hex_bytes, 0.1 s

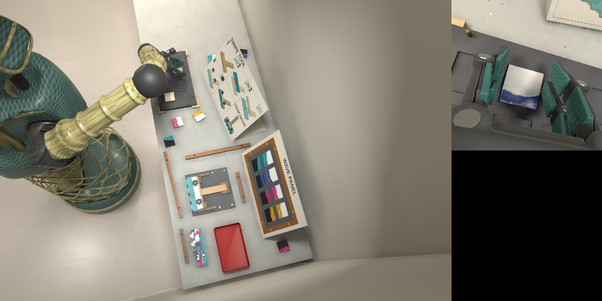R -131 1556 981, 60 79 14, 22 0 -98, 55. Base. Camera 1601, 7 94 33, 100 -7 0

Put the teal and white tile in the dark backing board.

8268027D38008008006E3800800800
